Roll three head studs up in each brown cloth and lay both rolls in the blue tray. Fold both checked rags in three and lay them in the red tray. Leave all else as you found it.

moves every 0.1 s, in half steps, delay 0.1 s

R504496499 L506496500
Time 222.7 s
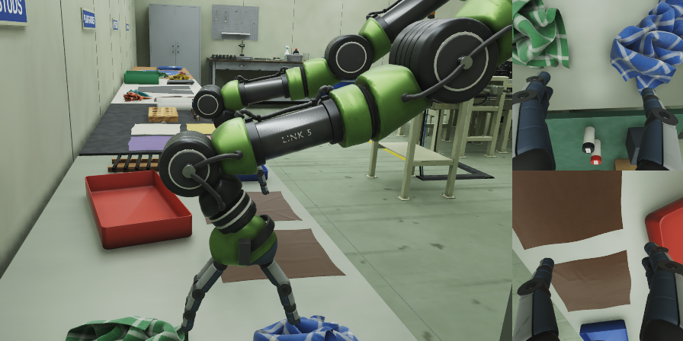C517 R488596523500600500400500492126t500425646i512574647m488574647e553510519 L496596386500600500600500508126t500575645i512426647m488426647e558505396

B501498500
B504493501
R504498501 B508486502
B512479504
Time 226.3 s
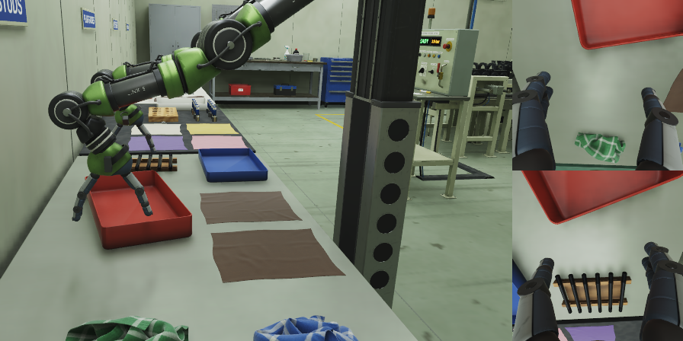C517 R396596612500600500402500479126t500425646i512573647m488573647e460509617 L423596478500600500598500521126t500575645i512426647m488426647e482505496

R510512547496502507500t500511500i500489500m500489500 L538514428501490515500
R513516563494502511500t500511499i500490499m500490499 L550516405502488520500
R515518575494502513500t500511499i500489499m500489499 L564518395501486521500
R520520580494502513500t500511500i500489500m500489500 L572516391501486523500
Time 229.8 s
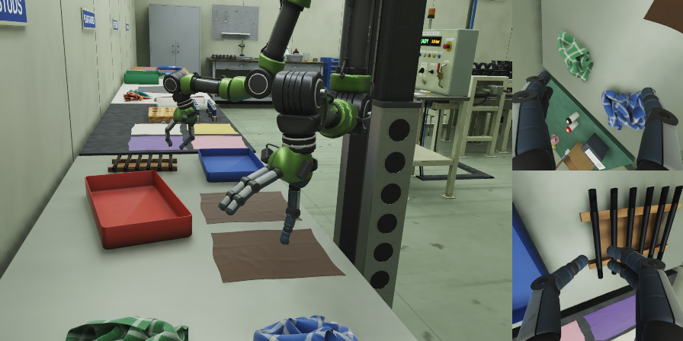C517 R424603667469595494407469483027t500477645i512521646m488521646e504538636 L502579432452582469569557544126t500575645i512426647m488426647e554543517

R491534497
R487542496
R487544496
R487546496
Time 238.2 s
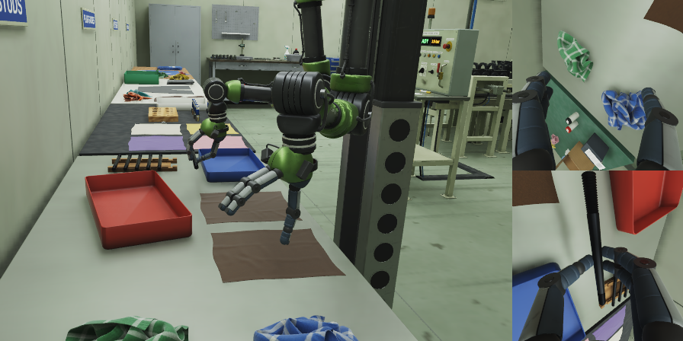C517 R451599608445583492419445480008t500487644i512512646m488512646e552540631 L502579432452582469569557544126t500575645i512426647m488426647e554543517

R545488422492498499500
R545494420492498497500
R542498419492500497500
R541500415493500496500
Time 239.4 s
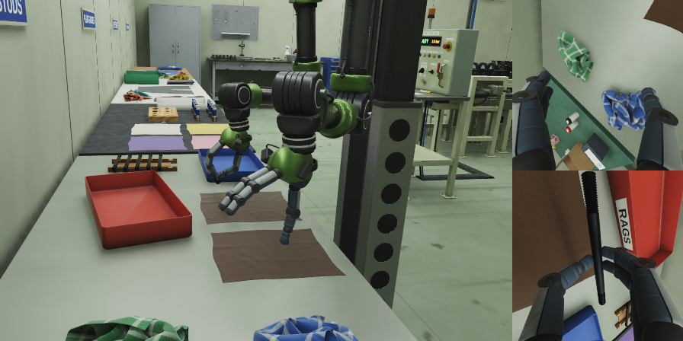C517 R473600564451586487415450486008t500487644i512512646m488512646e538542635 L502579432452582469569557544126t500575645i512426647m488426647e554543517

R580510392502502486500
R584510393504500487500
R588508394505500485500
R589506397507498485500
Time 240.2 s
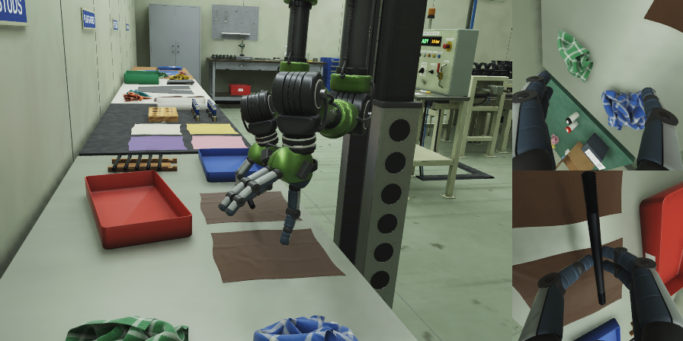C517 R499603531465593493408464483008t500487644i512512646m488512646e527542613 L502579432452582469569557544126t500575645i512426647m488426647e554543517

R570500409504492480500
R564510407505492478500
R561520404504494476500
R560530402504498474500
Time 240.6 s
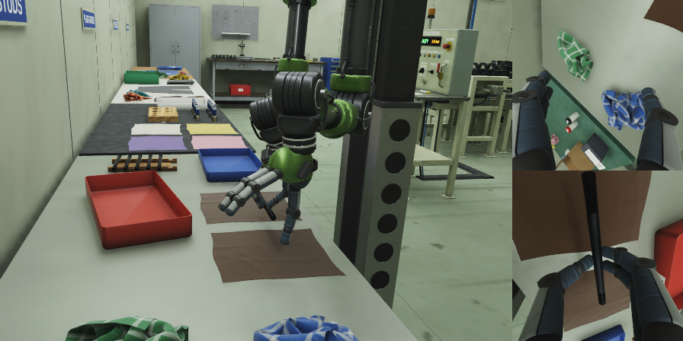C517 R509604518473596494406473479008t500487644i512512646m488512646e526540602 L502579432452582469569557544126t500575645i512426647m488426647e554543517

R557532403505500472500
R549528415504502474500
R538518435502502480500
R523510461502502486500
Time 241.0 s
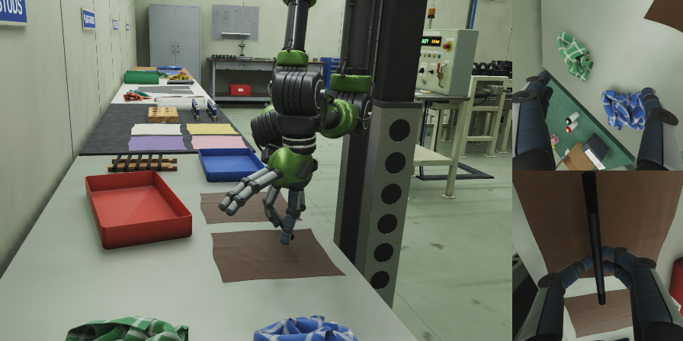C517 R518609503487599498404487477008t500487644i512512646m488512646e523533584 L502579432452582469569557544126t500575645i512426647m488426647e554543517

hold
hold
hold
Rt500518492
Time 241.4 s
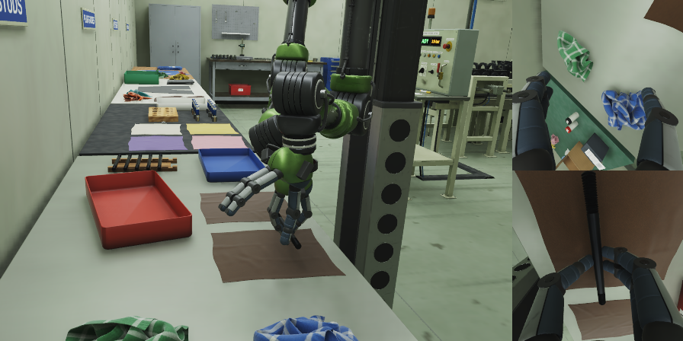C517 R521611498493600499403493478008t500487644i512512646m488512646e522529577 L502579432452582469569557544126t500575645i512426647m488426647e554543517

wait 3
R501498503
hold
hold
R497508497499500497500
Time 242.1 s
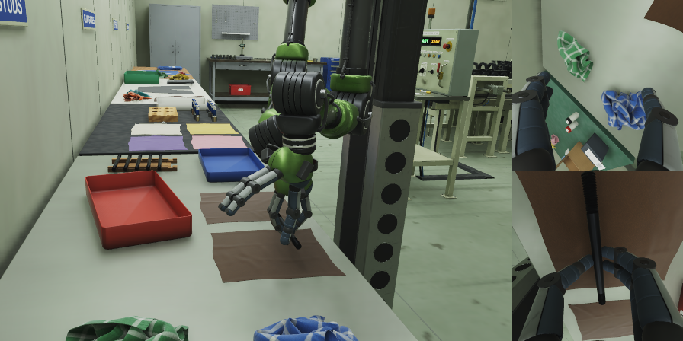C517 R521611498493600499403493478008t500487645i512512646m488512646e522529576 L502579432452582469569557544126t500575645i512426647m488426647e554543517

R494518494499500496500
R491526489500502494500
R489528488501502492500
R490528486501500492500
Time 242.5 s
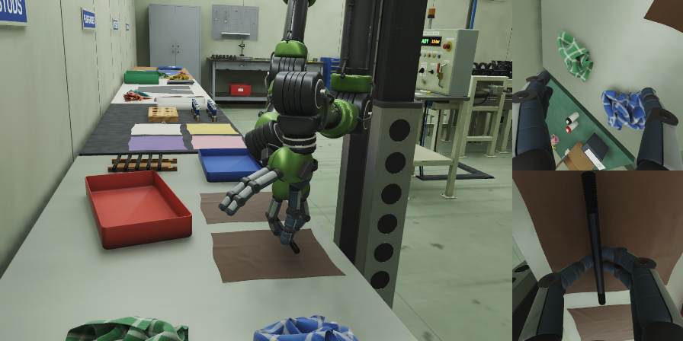C517 R520614497495600499402495478008t500487645i512512646m488512646e521527574 L502579432452582469569557544126t500575645i512426647m488426647e554543517

R491526489501500492500
R494518492
hold
R499500502501500498500
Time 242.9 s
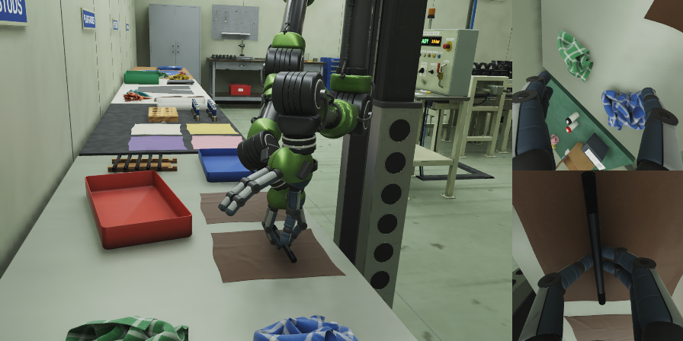C517 R518618495499600499402499479008t500487645i512512646m488512646e518520566 L502579432452582469569557544126t500575645i512426647m488426647e554543517

hold
R501496503
hold
hold
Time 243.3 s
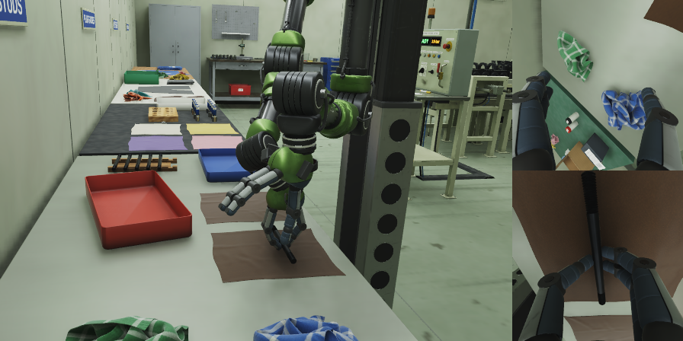C517 R518618495500600500402500479008t500487645i512512646m488512646e517519564 L502579432452582469569557544126t500575645i512426647m488426647e554543517

R501498503
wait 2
R501500503
R501502503
R501504503
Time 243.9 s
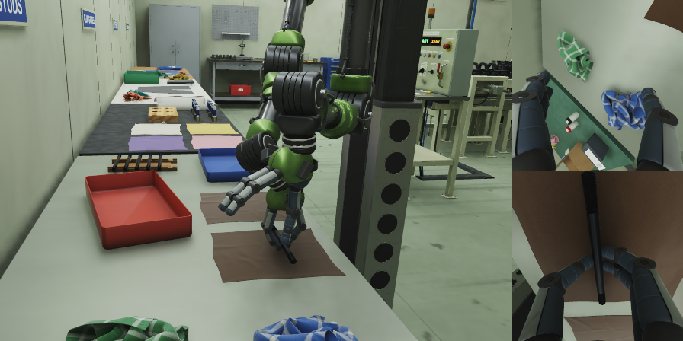C517 R518619495500600500402500479008t500487645i512512646m488512646e517518563 L502579432452582469569557544126t500575645i512426647m488426647e554543517

R501504503
R501506503
R501506503
R501506503
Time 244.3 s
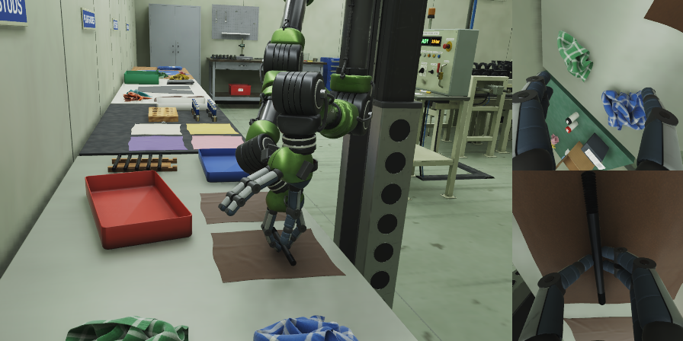C517 R518620495500600500402500479008t500487645i512512646m488512646e517516562 L502579432452582469569557544126t500575645i512426647m488426647e554543517

R503506503
R501506503
R503504503t500518492i500482491m500481491e490448453
R501496503t500520490i500483493m500483493e500500500
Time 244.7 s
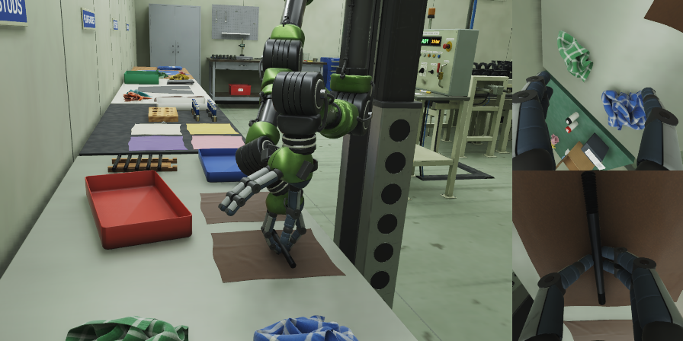C517 R518621495500600500402500479008t500487645i512512646m488512646e516514559 L502579432452582469569557544126t500575645i512426647m488426647e554543517

R503496505
hold
hold
hold
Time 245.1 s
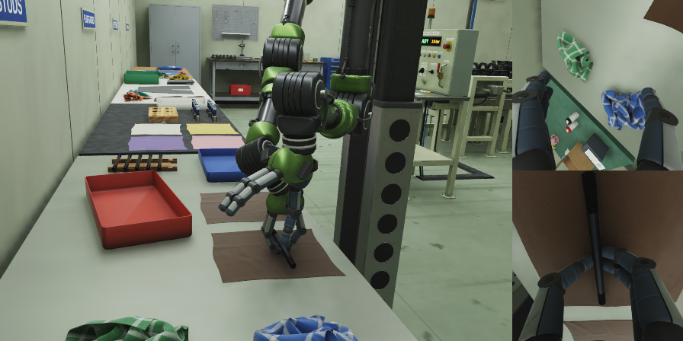C517 R518621494500600500402500479008t500487644i512512646m488512646e516514559 L502579432452582469569557544126t500575645i512426647m488426647e554543517

hold
R501496503
Rt500516492i500487494m500487494
Rt500505498i500496498m500496498
Rt500495501i500504500m500504500
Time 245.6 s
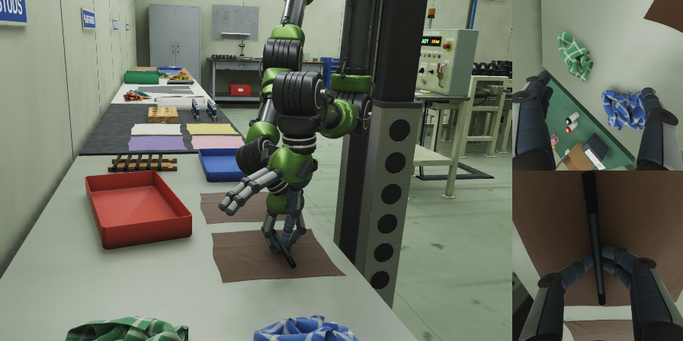C517 R518621495500600500402500479008t500487644i512513646m488513646e516515560 L502579432452582469569557544126t500575645i512426647m488426647e554543517

Rt500493501i500506500m500506500
Rt500493501i500506500
Rt500496500i500503500
R501496503t500499500m500501500
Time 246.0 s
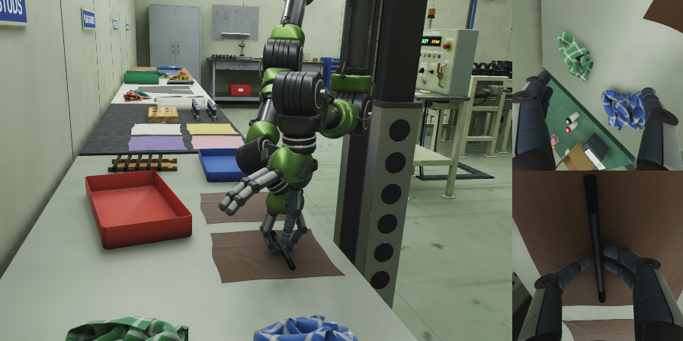C517 R518621494500600500402500479020t500481645i512518647m488518646e516515560 L502579432452582469569557544126t500575645i512426647m488426647e554543517

R503486503501500504500
R503474503500500506500t500501500
R503464503499500510500
R503458505497500509500
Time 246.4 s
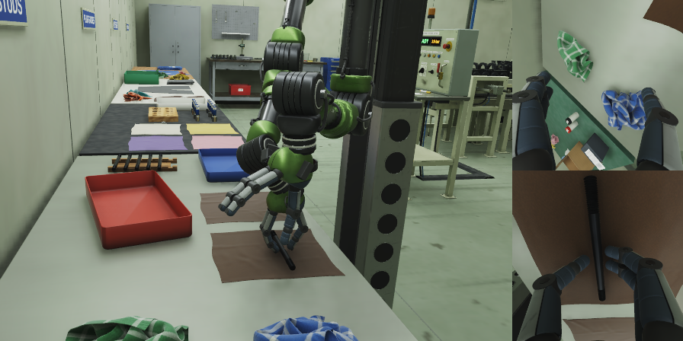C517 R518619494499600500402499479022t500480645i512519647m488519647e517518563 L502579432452582469569557544126t500575645i512426647m488426647e554543517

R503456505496500511500
R503458505499500510500
R503468503499500508500
hold
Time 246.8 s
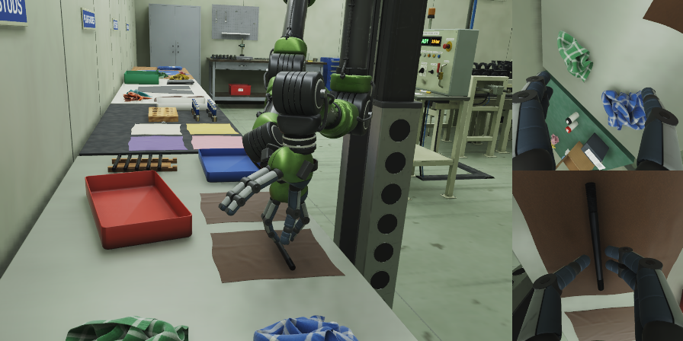C517 R518613495493600498403493479021t500480645i512519647m488519647e520525571 L502579432452582469569557544126t500575645i512426647m488426647e554543517

hold
hold
hold
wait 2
R496498518499500504500t500498500i500501500m500501500
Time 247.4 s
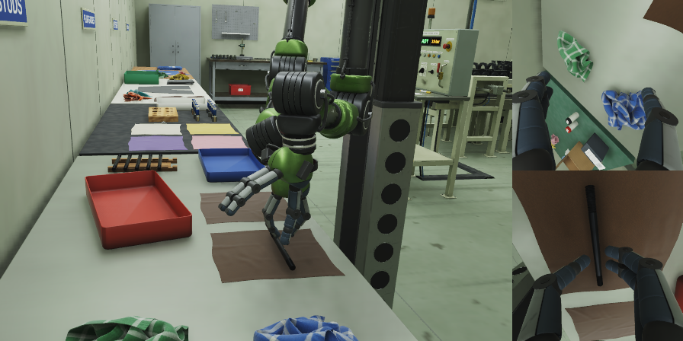C517 R518611495491600499403491479021t500480645i512519647m488519647e521526572 L502579432452582469569557544126t500575645i512426647m488426647e554543517

R489494532497498508500
R478488560496496513500t500499500
R469480582494496517500
R460472601494496519500
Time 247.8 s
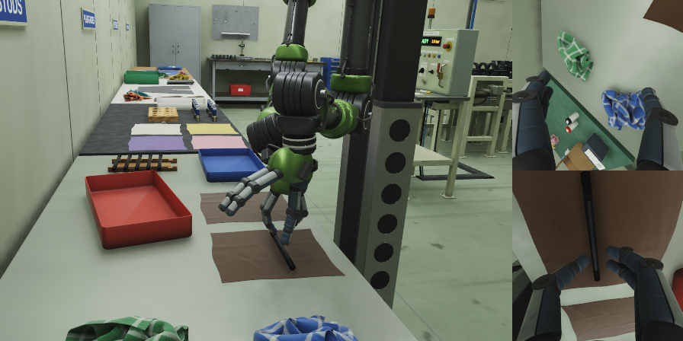C517 R515609501486599497404486477023t500479645i512520647m488520647e522532582 L502579432452582469569557544126t500575645i512426647m488426647e554543517

R455466610495498522500
R452468613495502522500
R449472610498506520500
R447480605498508520500
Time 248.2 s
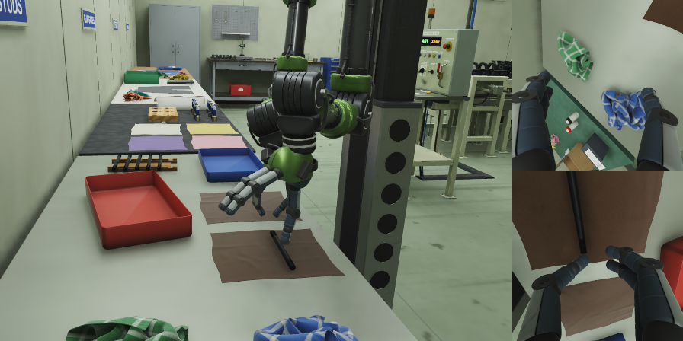C517 R509605516477597494406476478023t500479645i512520647m488520647e524538597 L502579432452582469569557544126t500575645i512426647m488426647e554543517

R442488599498510518500
R436494599496510518500
R429496599494508517500
R424494601494506517500
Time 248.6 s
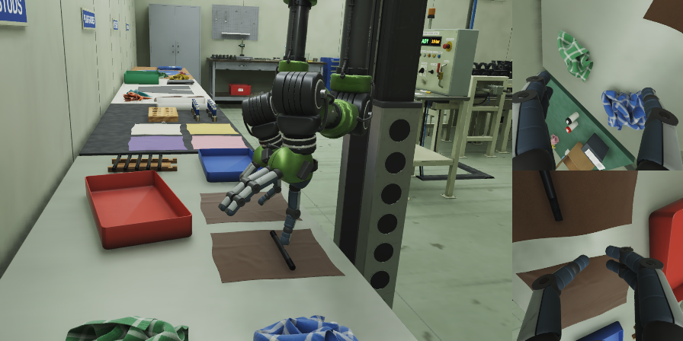C517 R498603533467594493408466483023t500479645i512520647m488520647e528542616 L502579432452582469569557544126t500575645i512426647m488426647e554543517

R422492603492504516500
R419490604493504515500
R421490606493502515500
R422488609495500515500
